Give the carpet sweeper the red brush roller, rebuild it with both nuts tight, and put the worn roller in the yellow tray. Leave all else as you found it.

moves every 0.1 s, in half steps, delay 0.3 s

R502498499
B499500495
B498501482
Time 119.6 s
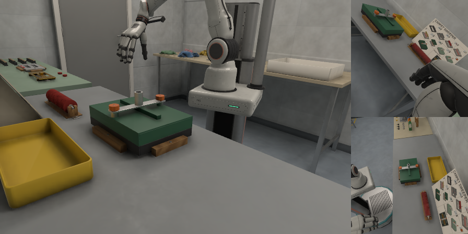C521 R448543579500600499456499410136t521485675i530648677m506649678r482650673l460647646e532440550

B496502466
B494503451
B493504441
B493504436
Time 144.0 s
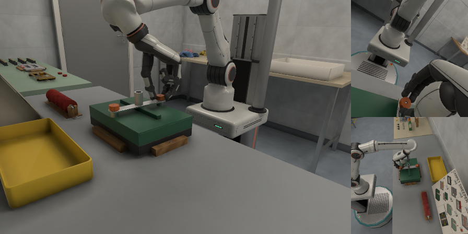C521 R489553440501600500589499546023t522542677i534586679m509586679r486558594l469556584e526476500

R504498502498426501500r500500496l501501497
R504498502498408501500r500500496l500501497
R504498502500394500500t500512497r500501496l500501497
R504498502503386500500r500501496l500501497
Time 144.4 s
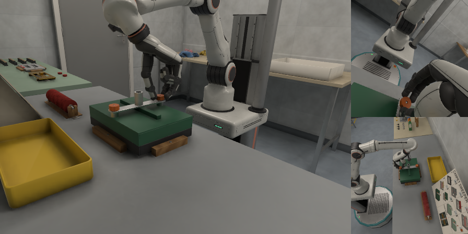C521 R489553440501600500581499559021t522544676i534586678m508585678r486557589l470557580e526476498

R504498502503384503500
R503498503503386503500r499501496l500501497
R504498505501386502500
R503498503500386503500
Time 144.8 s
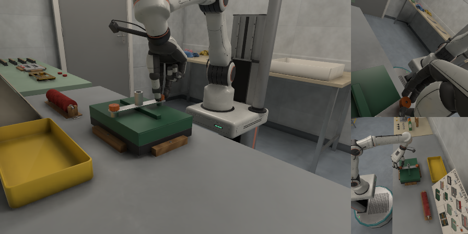C521 R490553440502600499516501599021t522544676i534587678m508585678r486558584l470559576e536473498

R503498503498388501500t499511497r500502498l500500499
R503498503498392501500
R501498504498398501500
R502498506497402503500
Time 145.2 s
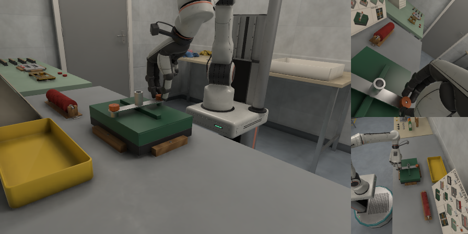C521 R489553441501600501427500568020t522544676i534587678m508585678r486559580l469560573e550463520

R503498503496410501500
R503498503497414500500
R501500504497424500500
R503500503496442501500
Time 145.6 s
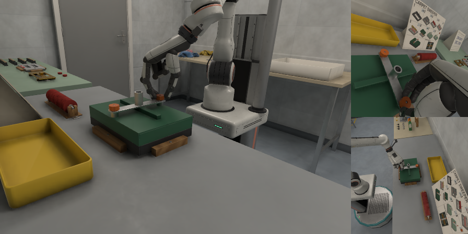C521 R489553441501600501400501507020t522544676i534587678m508586678r486561579l469560572e556461537

R503498503496454501500
R503498503496460498500
R501500504496458498500
R501500504497458500500
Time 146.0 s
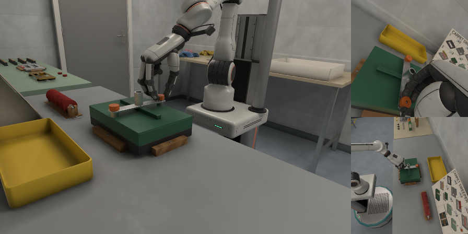C521 R489553441501600502412501452020t521545676i534587678m508586678r486561579l469560572e563462549

R501500502497460500500
R501500502499460498500
R500498503499460498500
R500500503499460498500
